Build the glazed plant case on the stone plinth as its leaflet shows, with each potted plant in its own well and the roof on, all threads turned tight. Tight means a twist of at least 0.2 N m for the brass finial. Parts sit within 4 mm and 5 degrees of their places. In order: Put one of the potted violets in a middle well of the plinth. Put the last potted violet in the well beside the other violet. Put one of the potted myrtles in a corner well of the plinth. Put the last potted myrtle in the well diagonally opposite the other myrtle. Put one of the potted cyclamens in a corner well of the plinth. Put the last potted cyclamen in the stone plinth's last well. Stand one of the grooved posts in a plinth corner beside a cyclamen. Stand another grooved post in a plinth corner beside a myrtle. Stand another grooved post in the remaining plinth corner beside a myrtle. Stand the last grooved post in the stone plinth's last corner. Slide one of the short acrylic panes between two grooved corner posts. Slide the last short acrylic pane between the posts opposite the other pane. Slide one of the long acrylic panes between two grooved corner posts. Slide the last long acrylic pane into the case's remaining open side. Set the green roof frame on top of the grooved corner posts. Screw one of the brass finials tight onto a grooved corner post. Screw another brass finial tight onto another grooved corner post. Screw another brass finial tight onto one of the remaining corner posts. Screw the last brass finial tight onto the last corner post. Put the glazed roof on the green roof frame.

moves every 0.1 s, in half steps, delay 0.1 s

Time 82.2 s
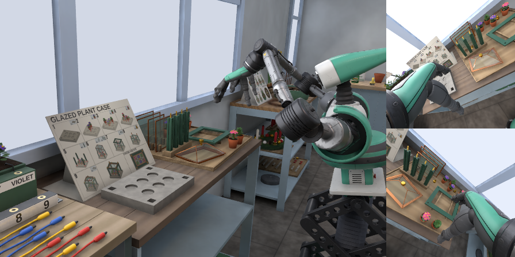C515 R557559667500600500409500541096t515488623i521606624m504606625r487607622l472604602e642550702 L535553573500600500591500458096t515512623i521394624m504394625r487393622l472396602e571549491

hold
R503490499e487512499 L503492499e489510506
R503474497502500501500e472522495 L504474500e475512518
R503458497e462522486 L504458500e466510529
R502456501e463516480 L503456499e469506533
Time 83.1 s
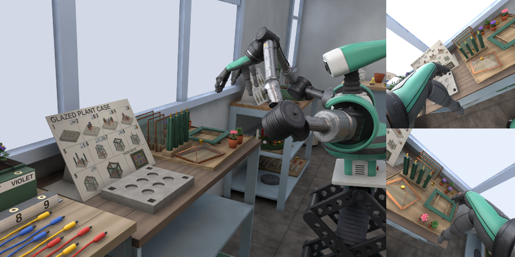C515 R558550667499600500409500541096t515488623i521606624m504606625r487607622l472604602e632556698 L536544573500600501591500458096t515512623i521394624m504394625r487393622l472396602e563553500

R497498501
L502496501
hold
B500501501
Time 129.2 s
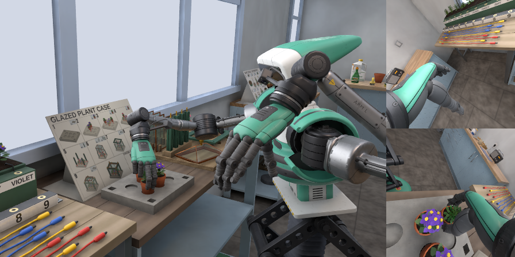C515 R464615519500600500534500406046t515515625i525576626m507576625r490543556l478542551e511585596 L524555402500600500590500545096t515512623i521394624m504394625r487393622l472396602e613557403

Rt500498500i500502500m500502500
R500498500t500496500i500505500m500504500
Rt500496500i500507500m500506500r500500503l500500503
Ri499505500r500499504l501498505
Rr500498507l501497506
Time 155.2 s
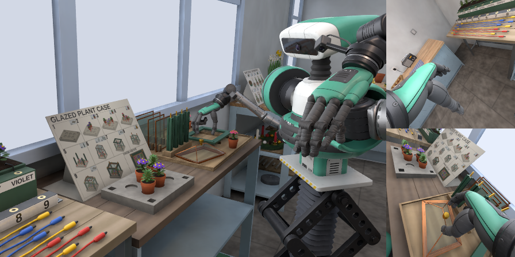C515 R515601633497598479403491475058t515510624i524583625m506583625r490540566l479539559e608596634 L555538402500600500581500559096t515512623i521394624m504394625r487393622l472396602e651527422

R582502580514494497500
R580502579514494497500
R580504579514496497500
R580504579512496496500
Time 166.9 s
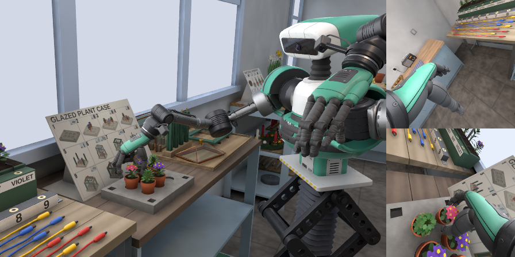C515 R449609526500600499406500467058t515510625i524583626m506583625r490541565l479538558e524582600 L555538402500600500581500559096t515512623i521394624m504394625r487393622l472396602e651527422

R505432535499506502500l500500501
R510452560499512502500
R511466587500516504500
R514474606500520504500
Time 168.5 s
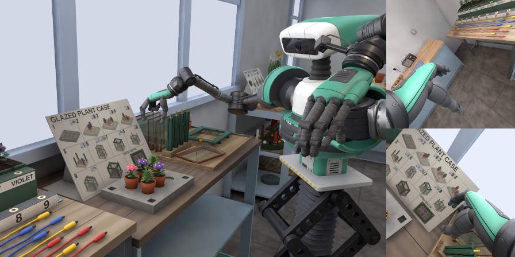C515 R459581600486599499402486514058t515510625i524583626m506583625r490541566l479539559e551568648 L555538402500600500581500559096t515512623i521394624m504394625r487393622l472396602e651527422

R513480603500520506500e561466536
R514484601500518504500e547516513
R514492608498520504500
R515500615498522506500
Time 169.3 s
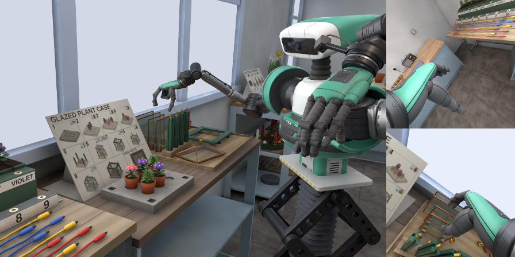C515 R464577645478598501411479541058t515510625i524583626m506583625r490541566l479539559e570573653 L555538402500600500581500559096t515512623i521394624m504394625r487393622l472396602e651527422

R518526614498522504500e525528491
R518526612498522506500e522520494
R522528613500522506500
R525528612500522506500
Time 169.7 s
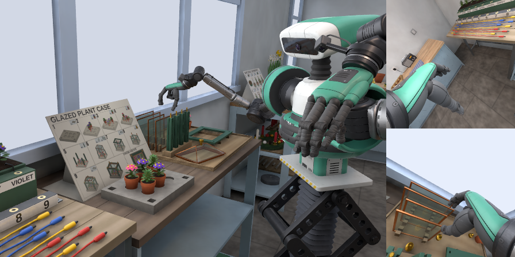C515 R468581668475597504419477554058t515510625i524583626m506583625r490541566l479539559e575579651 L555538402500600500581500559096t515512623i521394624m504394625r487393622l472396602e651527422

R528528609500522506500
R531528608500522504500
R535530608500522504500
R536530606500522506500e510506498
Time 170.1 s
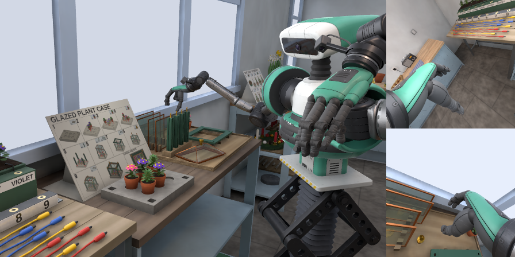C515 R474587691472596507429474566058t515510625i524583626m506583625r490541566l479539559e578583649 L555538402500600500581500559096t515512623i521394624m504394625r487393622l472396602e651527422

R536532606500522506500e509502499
R538532607500522506500e504498502
R538532607500522506500
R537530604500522506500
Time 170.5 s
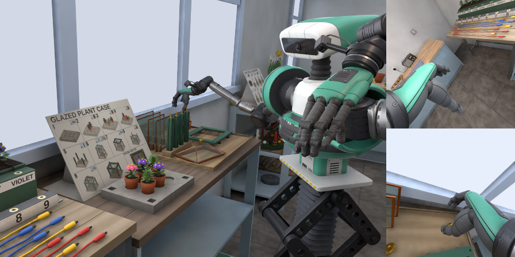C515 R481593712469595510441473576058t515510625i524583626m506583625r490541566l479539559e579583649 L556538402500600500581500559096t515512623i521394624m504394625r487393622l472396602e651527422

R537530604500520506500
R536528602500520504500
R531526591500518504500
R526520574500516504500
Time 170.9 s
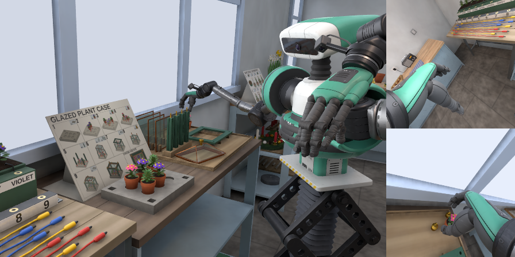C515 R489600733467594513453472583058t515510625i524583626m506583625r490541566l479539559e577580651 L555538402500600500581500559096t515512623i521394624m504394625r487393622l472396602e651527422

R517518548501510503500
R509512525502506501500
hold
R499500502
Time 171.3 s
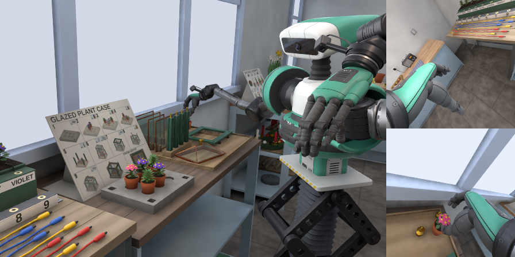C515 R493603744467593516460471587058t515510625i524583626m506583625r490541566l479539559e574577652 L555538402500600500581500559096t515512623i521394624m504394625r487393622l472396602e651527422

R498500499
hold
hold
R498514499
R498530499
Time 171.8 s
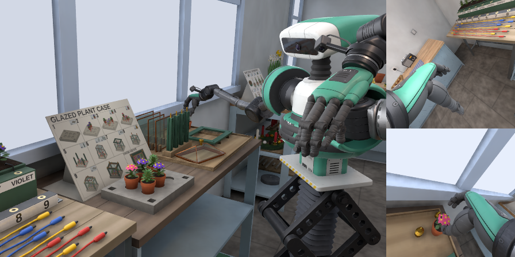C515 R493604744467593516460470587058t515510625i524583626m506583625r490541566l479539559e573577652 L555538402500600500581500559096t515512623i521394624m504394625r487393622l472396602e651527422

R497544501
R497550501499500502500
R498554499
R500552500
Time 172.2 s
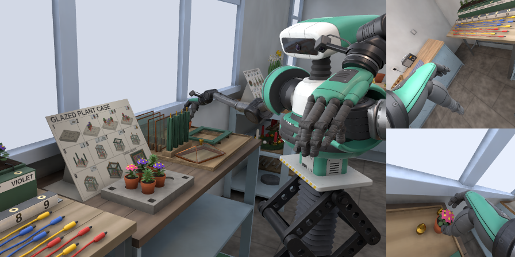C515 R492611744467593516460471587058t515510625i524583626m506583625r490541566l479539559e572578651 L555538402500600500581500559096t515512623i521394624m504394625r487393622l472396602e651527422

R500540500
R500528500
R500516500
R500506500
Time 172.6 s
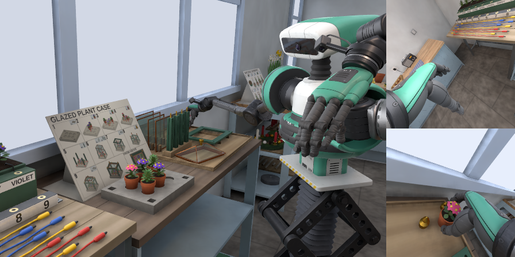C515 R492620744466593516460471587058t515510625i524583626m506583625r490541566l479539559e571580650 L555538402500600500581500559096t515512623i521394624m504394625r487393622l472396602e651527422

hold
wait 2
Rt500504500i500495500m500495500
hold
Rt500504500i500495500m500495500
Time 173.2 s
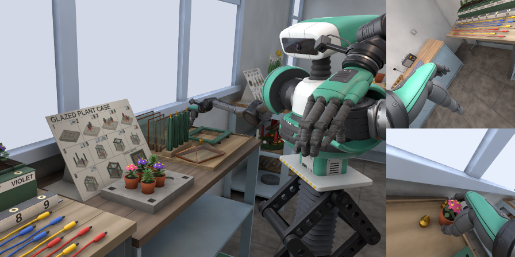C515 R492621744466593516460470587053t515512625i524580626m506581626r490541566l479539559e571580650 L555538402500600500581500559096t515512623i521394624m504394625r487393622l472396602e651527422

Rt500504500i500495500m500495500
Rt500504500i500494500m500495500
Rt500499500i500497500m500495500
Ri500500499m500495500
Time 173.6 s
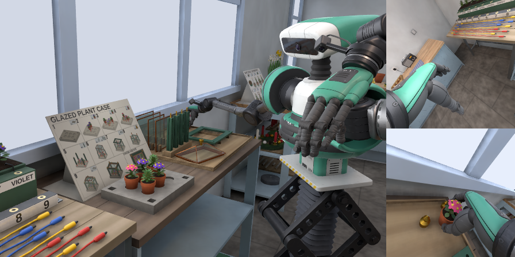C515 R492621744466593516460470587045t515514625i524575626m506574626r490541566l479539559e571580650 L555538402500600500581500559096t515512623i521394624m504394625r487393622l472396602e651527422

Rt500503499i500497499m500499499
Rt500510499i500495499m500498499r500500499l500501499
Rt501516498i499493500m500496499r500500497l501500497
Rt501516497i499492499m500494498l501500497
Rt501516497i499491498m500493498r500500497l501500497
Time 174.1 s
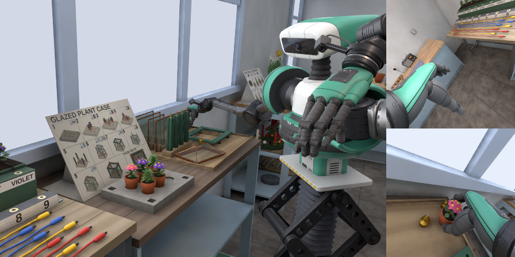C515 R492621744466593516460471587043t515516624i524574625m506573625r490541565l479539558e571580650 L555538402500600500581500559096t515512623i521394624m504394625r487393622l472396602e651527422

Rt501515498i499490498r500500497l501500497
Rr500500497
Rr500500497l500500498
R500496500
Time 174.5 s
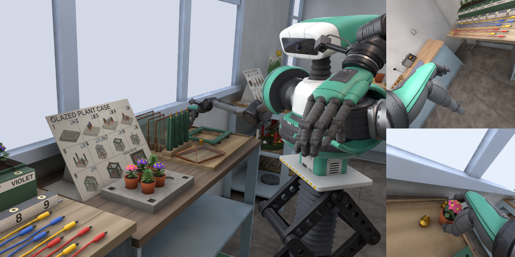C515 R492621744466593516460471587042t515516624i524573625m506572625r490540560l480539554e571580650 L555538402500600500581500559096t515512623i521394624m504394625r487393622l472396602e651527422

R500478500r500501497l500501498
R499458497
R495444485500498500500
R490442468500494500500i499492499r499501499l500501499
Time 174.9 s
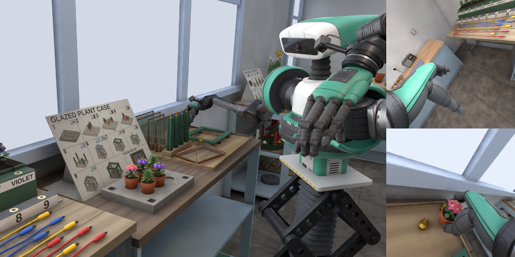C515 R492616744466593516460470587042t515516624i524573625m506572625r491541557l479540552e572580650 L555538402500600500581500559096t515512623i521394624m504394625r487393622l472396602e651527422

R483444441500486500500e533514499
R477446421500482500500
R472448406498480499500r500501499l500501500
R468448400498478499500
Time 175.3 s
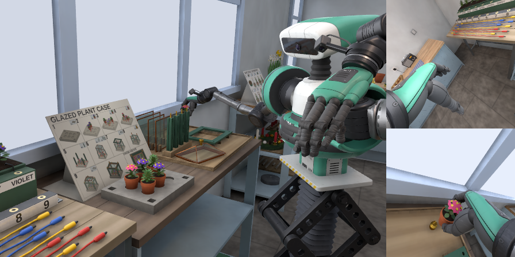C515 R488604732465593514453470583042t515516624i524573625m506572625r490542557l479541551e577582649 L556538402500600500581500559096t515512623i521394624m504394625r487393622l472396602e651527422

R467448397498476499500
R468448396500476500500
R468450396498476499500
R468450396498476499500e506498502
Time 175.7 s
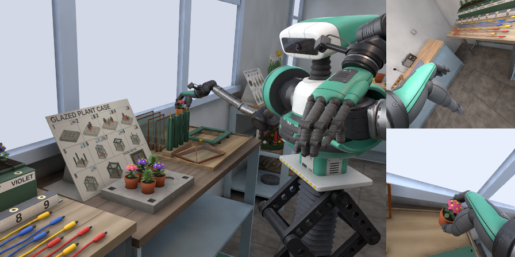C515 R482594711464593508441470575042t515516624i524573625m506572625r490543556l478542551e581586647 L555538402500600500581500559096t515512623i521394624m504394625r487393622l472396602e651527422

R467448397497476501500
R467448397497476501500
R467448397498476499500t502516498
R468450396500478500500
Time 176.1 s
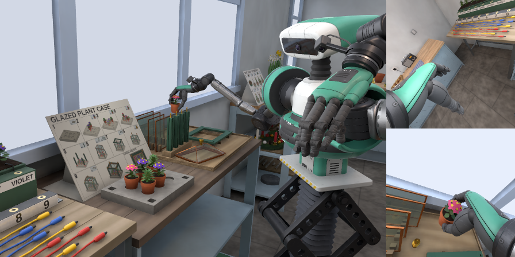C515 R475584691462593502430470565042t515516624i524573625m506572625r490543556l478542551e581586648 L556538402500600500581500559096t515512623i521394624m504394625r487393622l472396602e651527422

R467454393500476500500
R467460393498476499500
R467474393498476499500e483480510
R466484390497476501500e484482508
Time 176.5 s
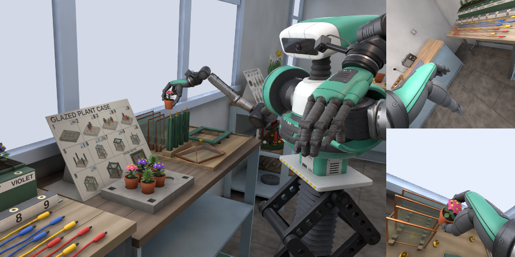C515 R468575669463593496420471553042t515516625i524574626m506572625r490543556l478542551e578583649 L555538402500600500581500559096t515512623i521394624m504394625r487393622l472396602e651527422

R464494388497474501500
R464494388500474500500
R466500388500476500500
R466502388499476502500
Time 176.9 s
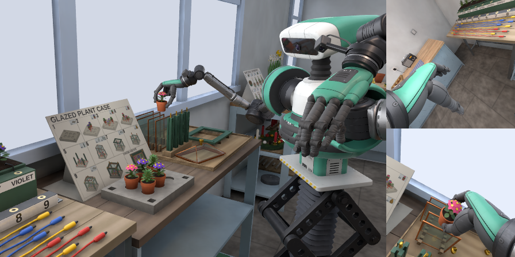C515 R461574647464593490412471538042t515516625i524574626m506572625r490543556l478542551e574579651 L555538402500600500581500559096t515512623i521394624m504394625r487393622l472396602e651527422

R466508388497476501500
R466514390497476501500
R472518391500476500500
R482520388499474502500e470478500
